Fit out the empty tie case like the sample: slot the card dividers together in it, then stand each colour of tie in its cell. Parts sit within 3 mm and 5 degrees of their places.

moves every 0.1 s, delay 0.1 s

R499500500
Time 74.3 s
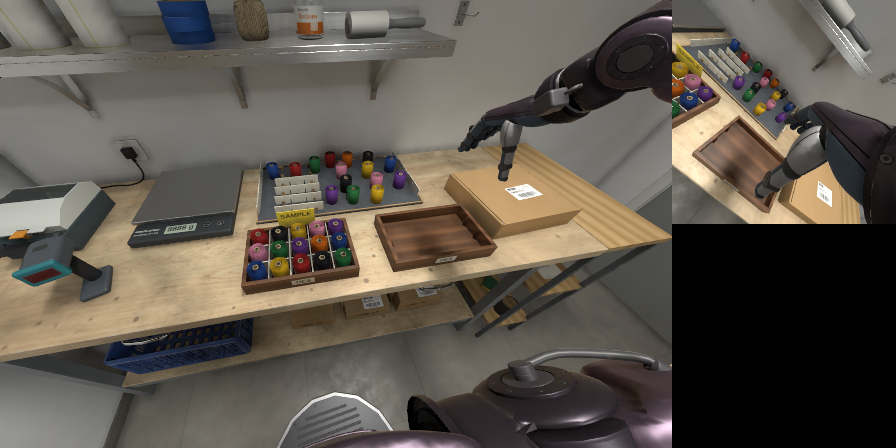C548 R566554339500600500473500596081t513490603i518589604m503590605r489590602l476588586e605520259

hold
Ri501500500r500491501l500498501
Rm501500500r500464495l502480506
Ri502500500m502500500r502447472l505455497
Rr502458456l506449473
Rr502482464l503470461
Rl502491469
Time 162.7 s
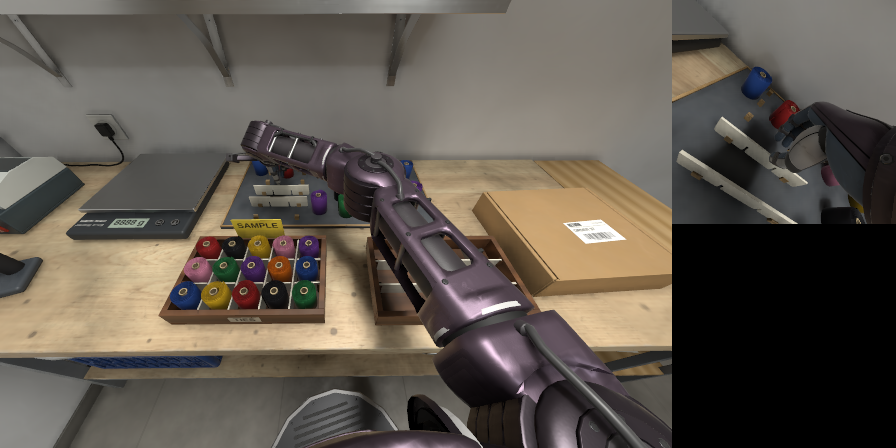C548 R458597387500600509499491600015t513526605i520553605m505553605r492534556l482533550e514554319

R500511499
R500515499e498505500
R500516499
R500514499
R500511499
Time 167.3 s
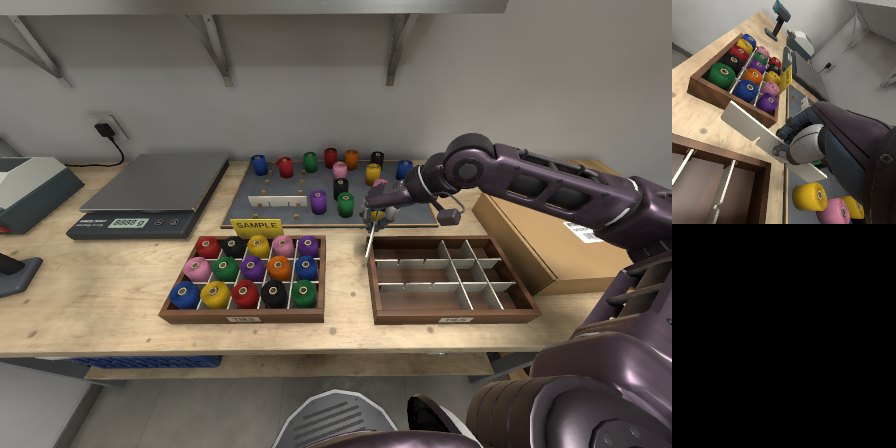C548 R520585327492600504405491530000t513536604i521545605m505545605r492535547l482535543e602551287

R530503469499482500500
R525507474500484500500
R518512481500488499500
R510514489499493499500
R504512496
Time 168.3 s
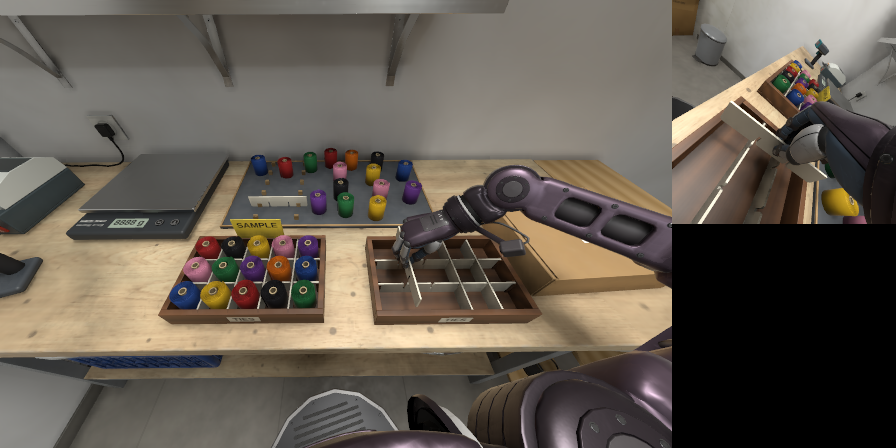C548 R536593312491600500400491498000t513536604i521545605m505545605r492535547l482535543e610553270

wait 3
R499500500
R498500501
hold
hold
Rt505530482i495483491r499501500
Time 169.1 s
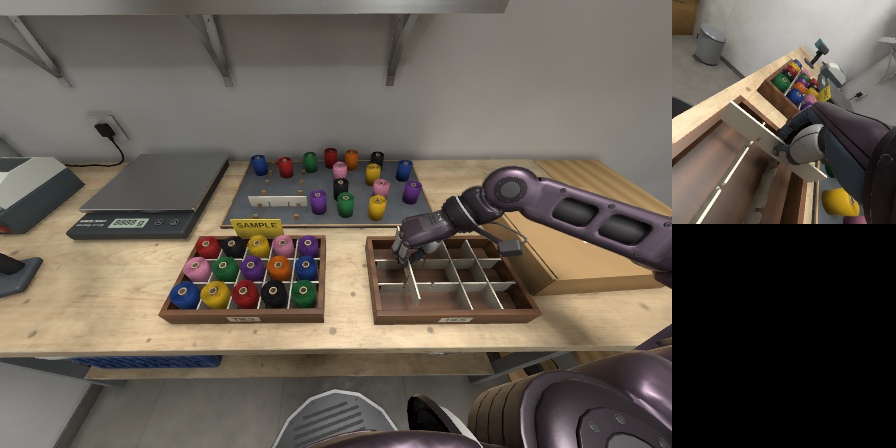C548 R535593312491600500400491498000t513536604i521545605m505545605r492535547l482535543e610553270

R499500499
R499501499
R500503499503502503500
R500505499505503505500
R500506498504502504500
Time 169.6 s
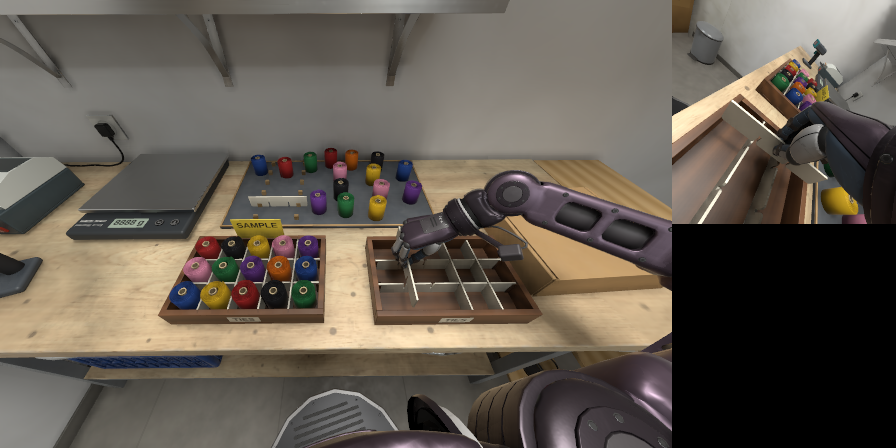C548 R536594312489599503401489500000t513536604i520545605m505545605r491536547l482535543e611553269

R500506498
R499505499
R498504499
R499504498
R499504499498500499500
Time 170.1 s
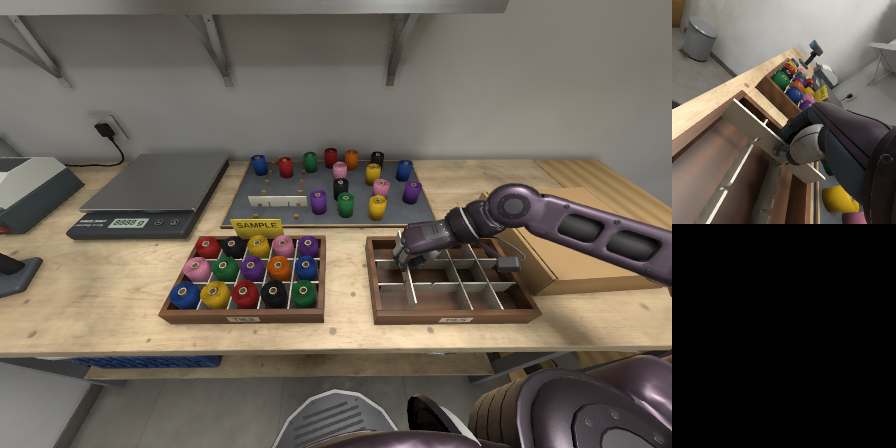C548 R535597312486599506401486501000t513536604i520545605m505545605r491536547l482535543e612553266

R499505499497500499500
R499505500497500500500
R499505500497500500500
R499503500
hold
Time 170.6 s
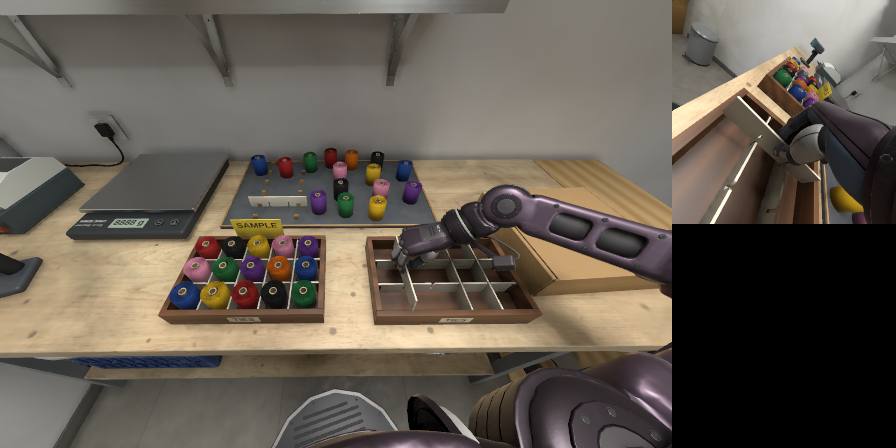C548 R535600312487599501401487502000t512536604i520545605m505546605r491536547l482535543e611553267

hold
R499496499
R499491499
R499488499
R499487499
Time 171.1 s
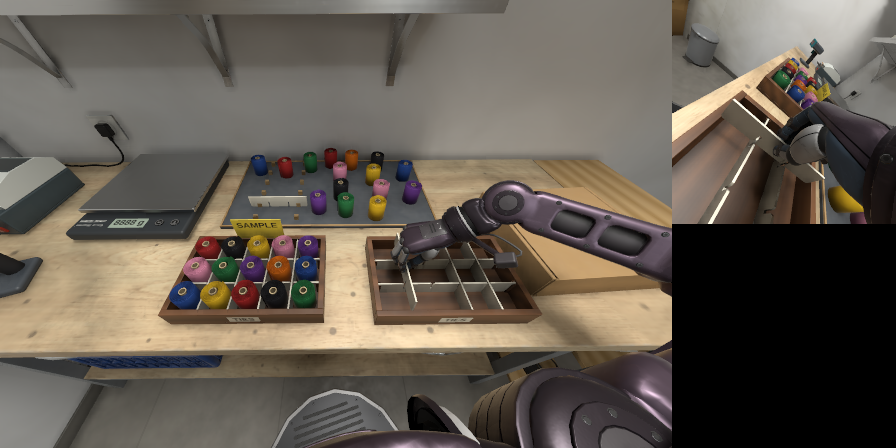C548 R535597312487599501401487502000t513536604i520545605m505546605r491536547l482535543e611553268

R499488500
R499491500
R499495500
hold
Rt506529483m498484490
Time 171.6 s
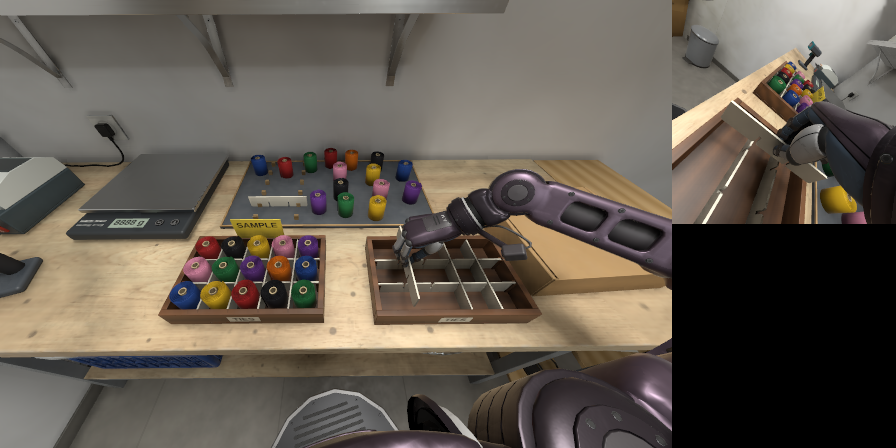C548 R535593312487599501401487501000t513536604i520545605m505545605r491536547l482535543e611553268

hold
hold
R499502500501500500500
R499504500502500500500
R499505500503499500500
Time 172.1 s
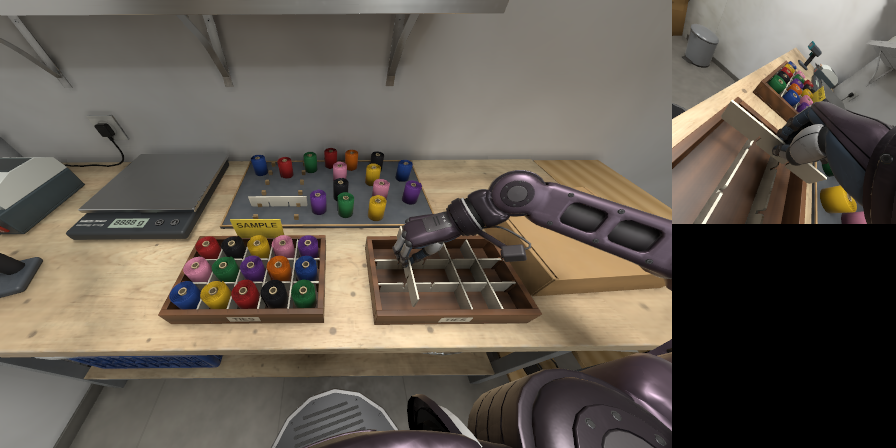C548 R536593312487599502401487501000t513536604i520545605m506545605r491536547l482535543e611553267

R499505501503499500500
R499505500502500500500
R499506500
R499505499501500500500
R499504498
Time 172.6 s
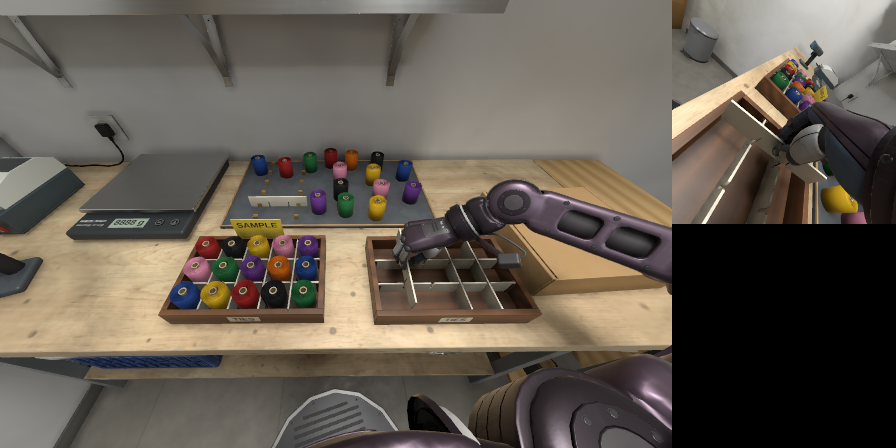C548 R536596312486599505401486500000t513536604i520545605m506545605r491536547l482535543e611553267

R499503499499500500500
R499503500498500500500
R498505500497500500500
R498505500497500500500
R499504500497500500500
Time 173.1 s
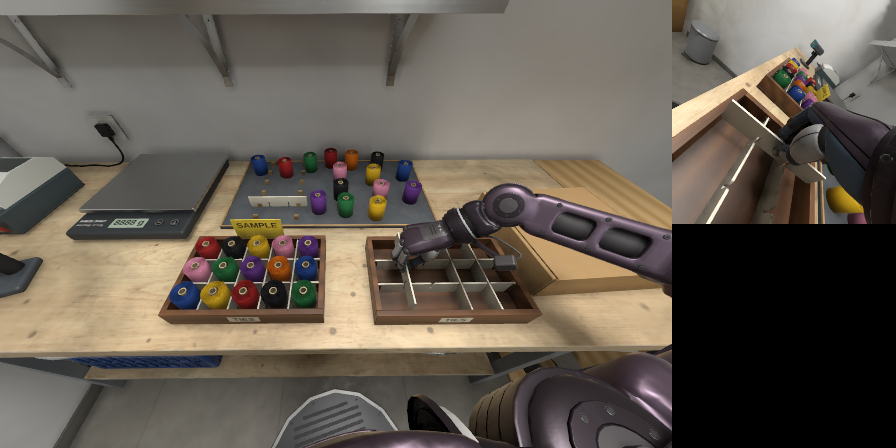C548 R535599312486599502401486501000t513536604i520545605m506545605r491536547l482535543e611553267

R499503500
hold
hold
hold
R499506499
R499512499501499499500
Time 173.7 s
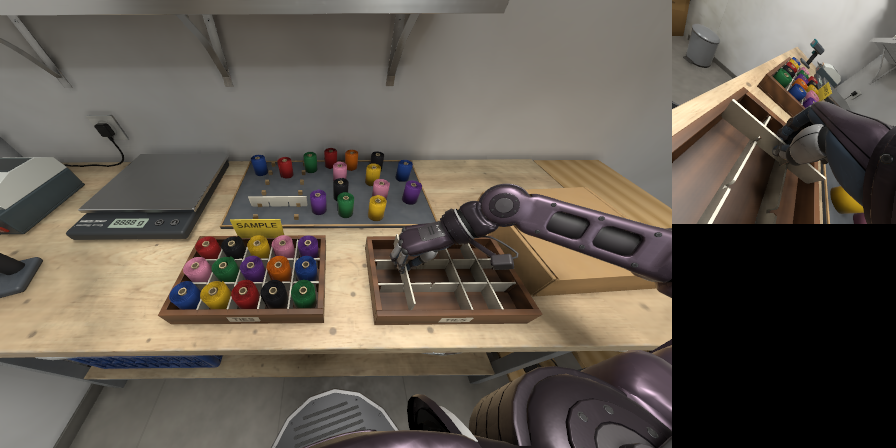C548 R535600312486599500401486501000t513536604i520545605m506545605r491536547l482535543e611553268

R499514499
R499512499501499499500
R499509499
R499505499
Rt504529483i496484492
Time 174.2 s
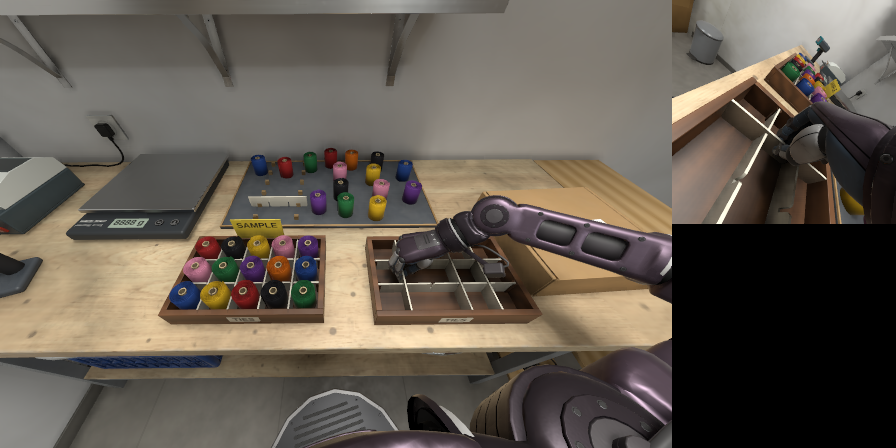C548 R535606312487599501401487499000t513536604i520545605m506545605r491536547l482535543e610554269

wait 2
Rt502516494i497492497m498492496
R499500499500499500500t500501500i499500500m500500501
Rt500498500i500502500m501502500
R499497500t500497500i500504500m501504500
R499489500t500492499i501508500m500508499r500500501l500500501
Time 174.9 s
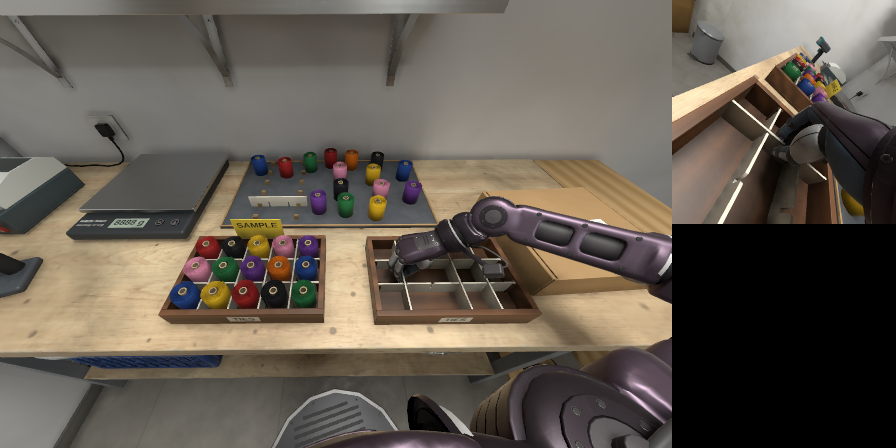C548 R535606312487599501401487499000t513533605i521546605m506546605r491536547l482535543e610554270

R499479500500501500500t500492500i499508500r501497503l500498504
R498469500t500494500i499504500m499504500r500498505l500499503
R496463504500502500500t500498500r500499503l501498504
R486468516500506500500r500500502l501499503
R475478528500510500500r500500502
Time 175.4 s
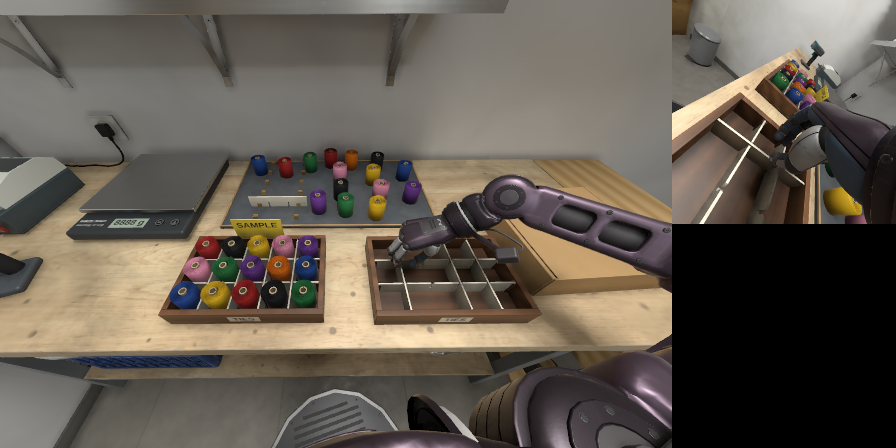C548 R535594313487599502401487500016t513525604i520554605m505554605r491534551l482534547e611553269

R468490536500513500500
R465497540500515500500r500500502l500500501
R465499540500515499500r500500502l500500501
R465500540500515499500
R464500540501515500500r500500501
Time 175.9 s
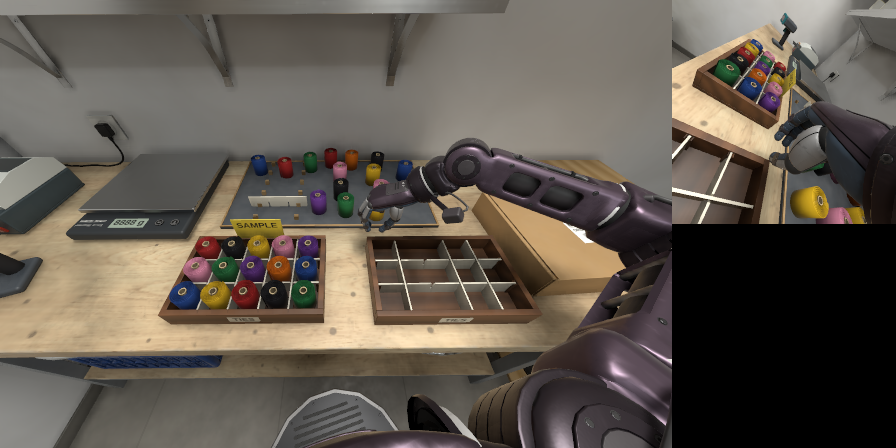C548 R519588332489599504404488524016t513525604i520554605m505554605r492534554l482533549e601553289

R464500540501516500500
R464500539501517500500
R463500538501517500500
R463501537500518500500
R463501534500519499500
